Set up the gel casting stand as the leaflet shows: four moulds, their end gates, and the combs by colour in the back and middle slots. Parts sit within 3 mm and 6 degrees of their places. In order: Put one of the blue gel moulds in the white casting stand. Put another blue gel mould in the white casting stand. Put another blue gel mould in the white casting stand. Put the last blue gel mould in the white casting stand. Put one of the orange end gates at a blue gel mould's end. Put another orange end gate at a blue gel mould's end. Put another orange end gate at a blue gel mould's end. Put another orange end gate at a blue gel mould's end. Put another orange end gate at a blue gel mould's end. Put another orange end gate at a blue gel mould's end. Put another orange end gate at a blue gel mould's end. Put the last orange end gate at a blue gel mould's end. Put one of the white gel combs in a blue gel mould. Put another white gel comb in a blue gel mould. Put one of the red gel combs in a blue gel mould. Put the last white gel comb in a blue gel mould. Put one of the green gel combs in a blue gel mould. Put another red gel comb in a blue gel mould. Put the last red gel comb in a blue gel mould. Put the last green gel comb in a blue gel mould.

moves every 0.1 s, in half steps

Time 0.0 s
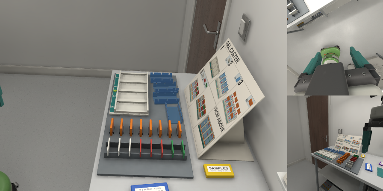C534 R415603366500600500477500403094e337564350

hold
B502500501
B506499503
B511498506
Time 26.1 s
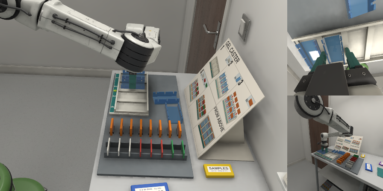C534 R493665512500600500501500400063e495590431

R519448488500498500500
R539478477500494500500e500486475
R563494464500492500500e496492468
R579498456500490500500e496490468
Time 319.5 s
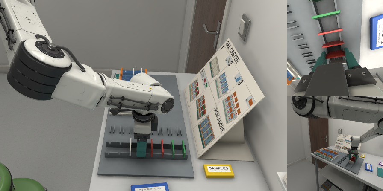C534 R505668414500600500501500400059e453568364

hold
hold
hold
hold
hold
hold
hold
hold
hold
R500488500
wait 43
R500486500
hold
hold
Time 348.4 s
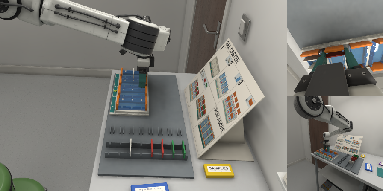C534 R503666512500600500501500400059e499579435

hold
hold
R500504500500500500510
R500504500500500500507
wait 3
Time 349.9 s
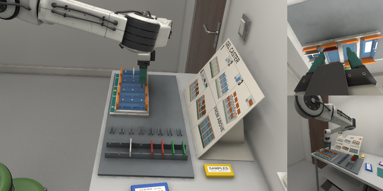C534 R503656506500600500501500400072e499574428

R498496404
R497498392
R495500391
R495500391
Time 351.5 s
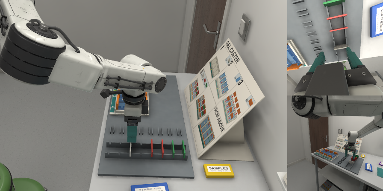C534 R496657418500600500501500400072e452559363

R492536457
R497528481
hold
R498500500
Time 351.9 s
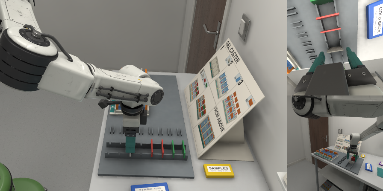C534 R496662414500600500501500400072e448562361

hold
hold
hold
R500520500
R500538500
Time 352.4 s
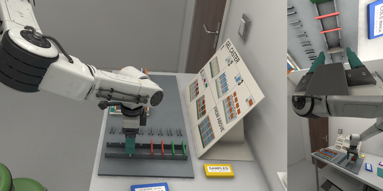C534 R496665414499600500501500400072e449562361

R500540502
R501528502
R500514500
hold
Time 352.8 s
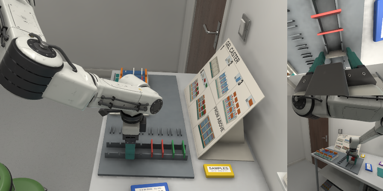C534 R496670414499600500501500400072e450567362

hold
R500500500500500498477
hold
hold
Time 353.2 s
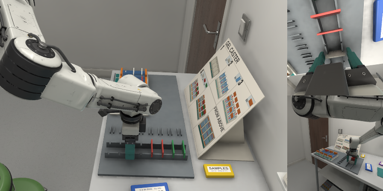C534 R496670414500600500501500400068e449567362

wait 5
R500494500
R500490500
R500488500
R500486502
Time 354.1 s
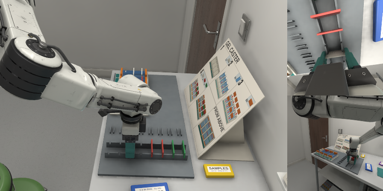C534 R496670414500600500501500400059e449567362

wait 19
R500488500
hold
hold
hold
hold
hold
hold
hold
hold
hold
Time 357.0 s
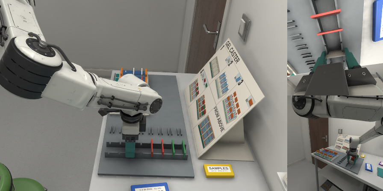C534 R496669414500600500501500400059e449566362

hold
hold
hold
hold
hold
hold
hold
hold
hold
hold
hold
hold
hold
hold
hold
hold
hold
hold
hold
hold
hold
hold
hold
hold
hold
hold
hold
hold
hold
hold
hold
hold
hold
hold
hold
hold
hold
hold
hold
hold
hold
hold
hold
hold
hold
hold
hold
hold
R500488502
hold
hold
hold
R500488500
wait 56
R500488502
hold
hold
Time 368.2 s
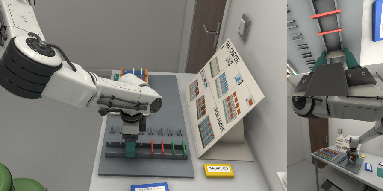C534 R496669414500600500501500400059e449566362

hold
hold
hold
hold
hold
hold
hold
hold
hold
hold
hold
hold
hold
hold
hold
hold
R500488502
hold
hold
hold
hold
hold
hold
hold
hold
hold
hold
hold
hold
hold
hold
hold
hold
hold
hold
hold
hold
hold
hold
hold
hold
hold
hold
hold
hold
hold
R500488500
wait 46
R498488501
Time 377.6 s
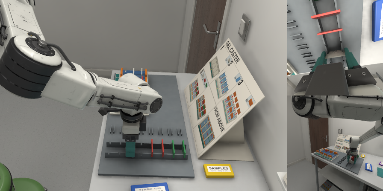C534 R496669414500600500501500400059e449566362

hold
hold
hold
hold
hold
hold
hold
hold
hold
hold
hold
hold
R500488502
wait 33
R500488500
hold
hold
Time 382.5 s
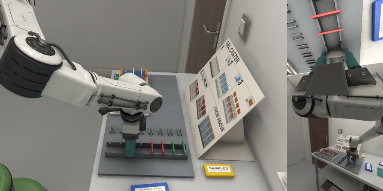C534 R496668414500600500501500400059e450566362

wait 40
R498488501
hold
hold
hold
hold
hold
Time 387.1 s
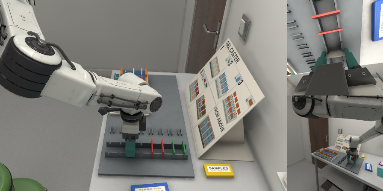C534 R496668414500600500501500400059e449566362

hold
hold
hold
hold
hold
hold
hold
hold
R500488500
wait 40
R498488501
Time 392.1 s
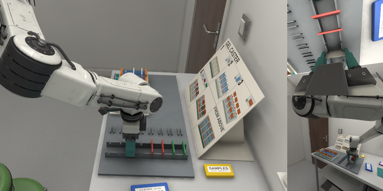C534 R496668414500600500501500400059e449565362

hold
hold
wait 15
R500488500
hold
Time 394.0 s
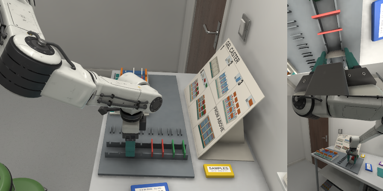C534 R496668414500600500501500400059e449565362

hold
hold
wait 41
R498488501
hold
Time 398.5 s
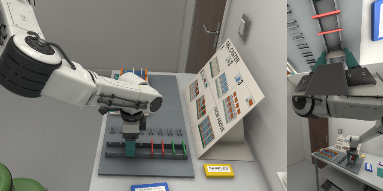C534 R496668414500600500501500400059e449565362

hold
hold
hold
hold
hold
hold
hold
hold
hold
hold
R500488500
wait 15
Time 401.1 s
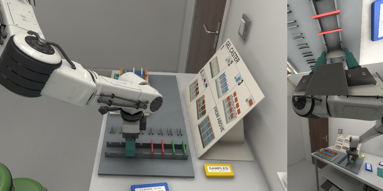C534 R496668414500600500501500400059e449565362

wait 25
R498488501
hold
hold
hold
hold
hold
hold
hold
hold
hold
hold
hold
hold
hold
hold
hold
hold
hold
hold
hold
R500488500
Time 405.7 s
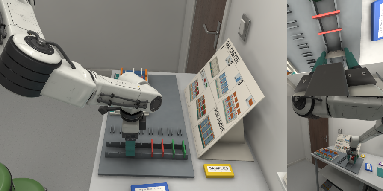C534 R496668414500600500501500400059e449565362

hold
hold
hold
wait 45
R498488501
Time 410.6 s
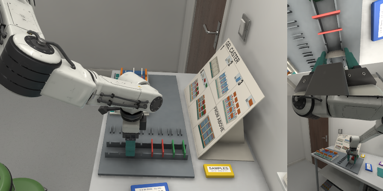C534 R496668414500600500501500400059e449565362

hold
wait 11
R500488500
hold
hold
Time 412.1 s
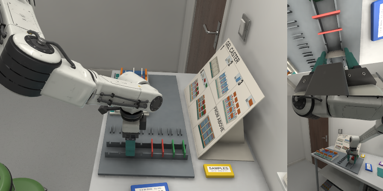C534 R496667414500600500501500400059e449565362

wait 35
R498488501
hold
hold
hold
hold
hold
hold
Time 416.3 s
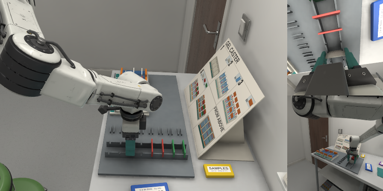C534 R496667414501600500501500400059e449565362

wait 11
R500488500
Re496500499
hold
hold
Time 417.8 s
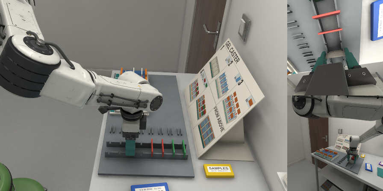C534 R496667414500600500501500400059e449565361

hold
hold
hold
hold
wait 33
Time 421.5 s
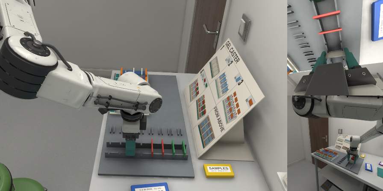C534 R496666414500600502501502400059e448566361

R498490500
hold
hold
hold
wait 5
